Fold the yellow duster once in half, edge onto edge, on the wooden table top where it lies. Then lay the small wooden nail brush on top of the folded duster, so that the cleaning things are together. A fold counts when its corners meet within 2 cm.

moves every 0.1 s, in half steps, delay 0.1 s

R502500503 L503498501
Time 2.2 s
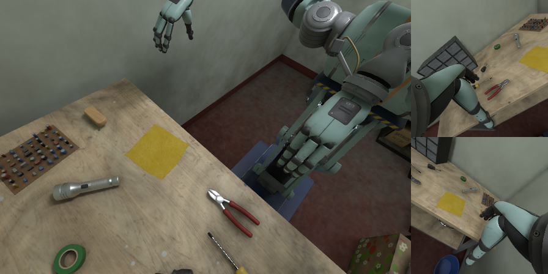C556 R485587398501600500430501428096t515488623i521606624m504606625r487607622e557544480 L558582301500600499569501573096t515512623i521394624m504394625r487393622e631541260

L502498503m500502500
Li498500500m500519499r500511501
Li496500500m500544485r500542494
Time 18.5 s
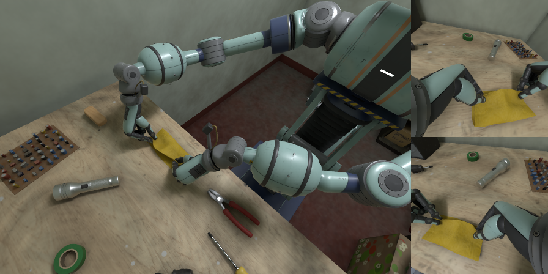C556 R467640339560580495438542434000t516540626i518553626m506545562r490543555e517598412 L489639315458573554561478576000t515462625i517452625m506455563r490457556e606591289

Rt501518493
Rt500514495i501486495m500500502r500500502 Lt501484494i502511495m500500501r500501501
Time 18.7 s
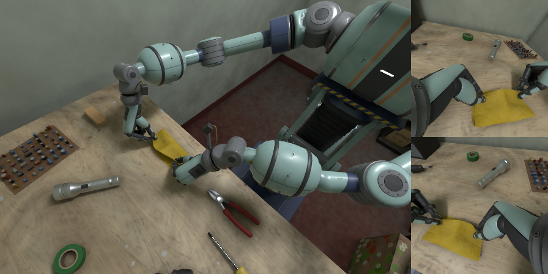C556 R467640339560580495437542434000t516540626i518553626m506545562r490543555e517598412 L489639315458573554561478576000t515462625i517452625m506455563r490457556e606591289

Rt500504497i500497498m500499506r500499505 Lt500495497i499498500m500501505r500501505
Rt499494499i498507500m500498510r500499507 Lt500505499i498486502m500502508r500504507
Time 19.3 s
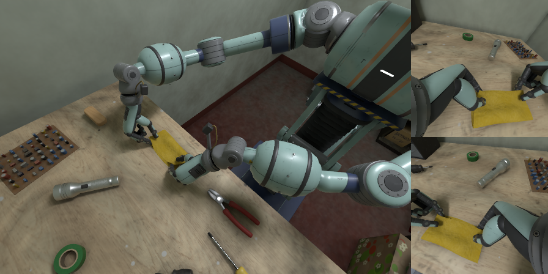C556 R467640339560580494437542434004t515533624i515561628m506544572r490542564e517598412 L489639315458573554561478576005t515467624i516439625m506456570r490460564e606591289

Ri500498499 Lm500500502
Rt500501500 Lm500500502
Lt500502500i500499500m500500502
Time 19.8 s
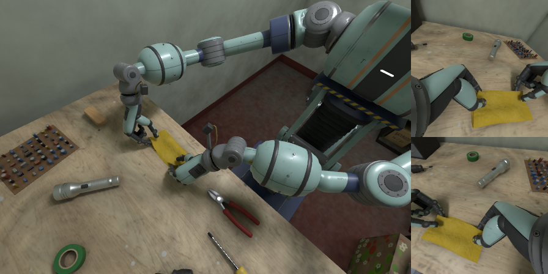C556 R467640339560580494437542434007t515531624i515562626m506544574r490540566e517598412 L489639315458573554561478576007t515469624i515437625m506456573r490460566e606591289

R493496490t500497500i500503500 L493496490t500502500i500498500
R490496485t500499500i500501500 L491494484
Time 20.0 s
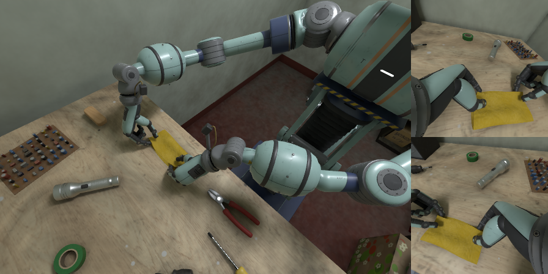C556 R466640338560580494437542434008t515530624i515563625m506544574r490540566e516598411 L488639314458573554561478576010t515471624i515436625m506456574r490460566e605591290

R487490482t500497500i500504500 L489488481t500502500i500498500
R486484480497500502500t500499500i500501500 L487482482498500501500
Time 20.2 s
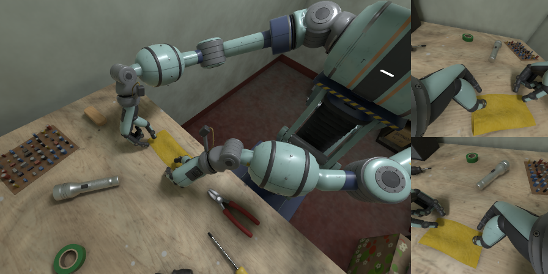C556 R464640336560580494437542434010t515529624i515564625m506544574r490540566e516597407 L486639313458573554561478576011t515471624i515435625m506456574r490460566e604590291

R489468484490500510500t500496500i499504500 L490468485493500505500t500504500i499496500
R489454491484500519500t500499500i499501500 L494454487490500507500
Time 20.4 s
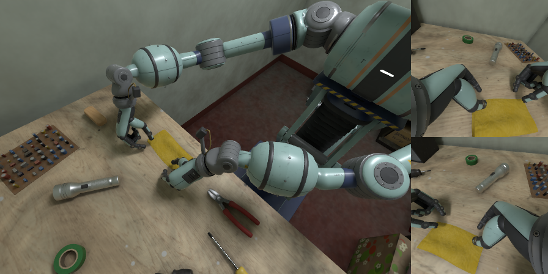C556 R462638334560580494437542434012t515528624i515565625m506544574r490540566e515595404 L484638310458573554561478576012t515472624i515434625m506456574r490460566e603589293

R488448501488498525500t500496500i499505500 L504444492486502505500
R484450509500494532500t500499500i500501500 L517444496482504495500i500498500
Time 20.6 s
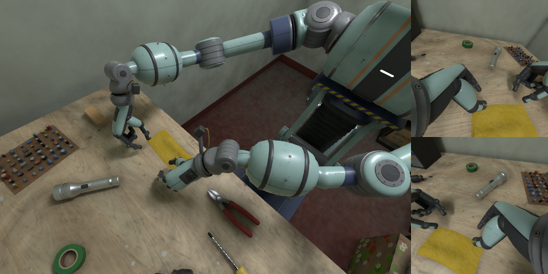C556 R460634332555583490435534432014t515526624i515567625m506544574r490540566e515595406 L482634308456573552562482577016t515475624i515432625m506456574r490460566e603587293

R470454520511492534500t500496500i500504500 L530440494480504489500e495454489
R454458532514492534500t500499500i500501500 L541430489481504486500
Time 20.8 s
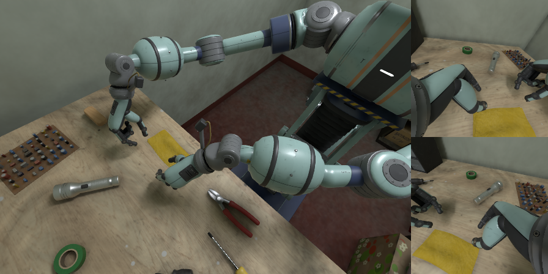C556 R458630333546588490433527430016t515525624i515569625m506544574r490540566e515594408 L483628307458577548563487577017t515476624i515431625m506456574r490460566e603584291

R436468544514492534500t500496500i500504500 L557424480482506488500
R424480552514492534500t500499500i500501500 L572426477482506488500
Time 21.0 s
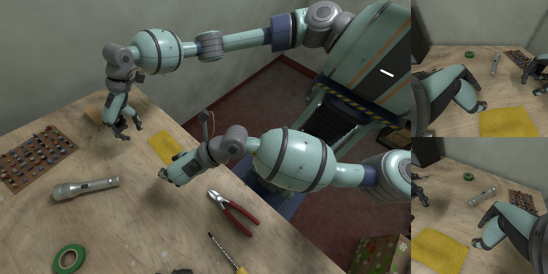C556 R453625336535594496433522429018t515524624i515570625m506544574r490540566e514591409 L487621306462582543563489577018t515476624i515430625m506456574r490460566e603578287

R418490557517492535500t500496500i500504500 L583434472481506486500
R418496554514490534500t500494500i500506500 L590444472481506486500
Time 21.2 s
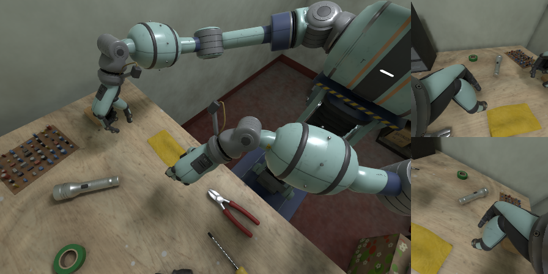C556 R446624340526597501433518429020t515523624i515571625m506544574r490540566e513588409 L492616304465585539564491576018t515476624i515430625m506456574r490460566e607573280

R422506552514490534500t501490500i500509500 L595452468481506486500e543462443
R431516548515492536500t501491500i500509500 L597458467481506486500e544462448
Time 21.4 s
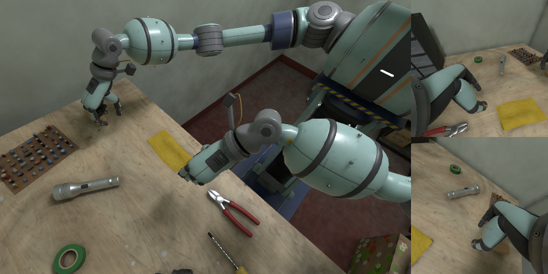C556 R434623347511599508433513427024t514520624i515574625m506544574r490540566e512585407 L503608300470590532565494576018t515476624i515430625m506456574r490460566e612569273

R445526540515492536500 L590462469481506484500e545464457
R460532533515492536500t500497500 L579466474483506485500e536468468
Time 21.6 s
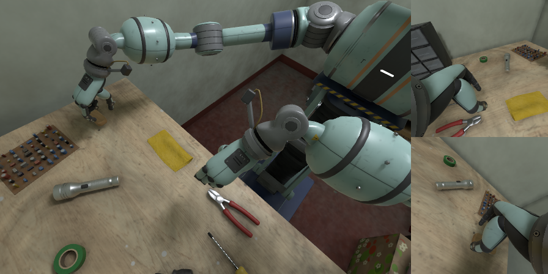C556 R425625351499599513434509425033t515514624i515580625m506544574r490540566e512584406 L513604296475593526566497575018t515476624i515430625m506456574r490460566e617564267

R477538523515492536500 L567478481483506485500
R489522512513492537500 L549474486481506486500
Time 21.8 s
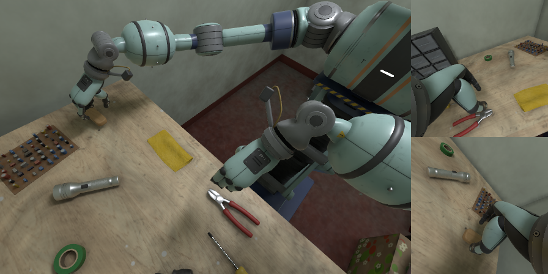C556 R421627354489598517435506424036t515512624i515582625m506544574r490540566e512586408 L519601293479595522567498574018t515476624i515430625m506456574r490460566e622560263

R500520507510494525500 L533488492485504489500
R505508504504496512500
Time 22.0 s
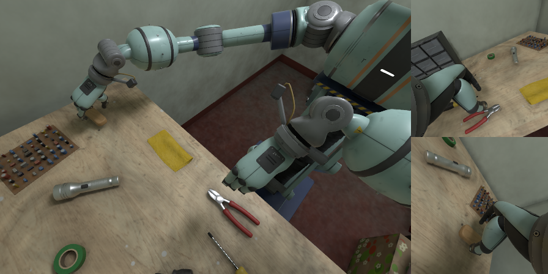C556 R417631356473593523438501422037t515511624i515583625m506544574r490540566e513589412 L527598290485598515569500572018t515476624i515430625m506456574r490460566e624556261

hold
R506500501500500500500
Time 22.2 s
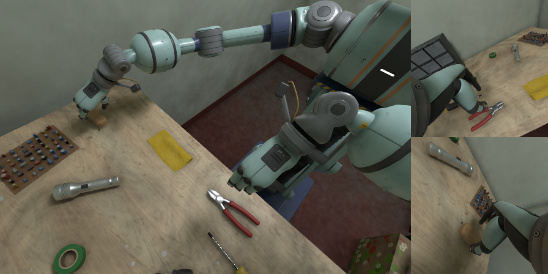C556 R417632357468591524439500421037t515511624i515583625m506544574r490540566e514590414 L529598290487598512570501572018t515476624i515430625m506456574r490460566e625555261

hold
hold
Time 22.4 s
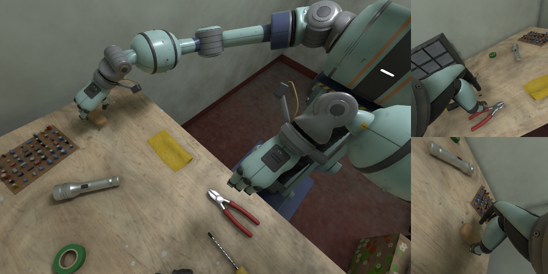C556 R417632357467591525439500420037t515511624i515583625m506544574r490540566e514590414 L528598290487598512570501572018t515476624i515430625m506456574r490460566e625555261

hold
hold
hold
